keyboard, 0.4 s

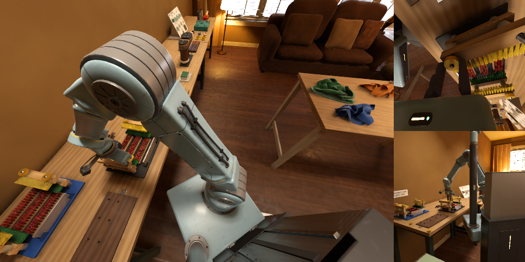R -325 523 226, 0 100 0, -92 0 38, 27. Camera 1464, 0 81 59, 100 0 0

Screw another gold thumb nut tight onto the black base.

> q3 x26
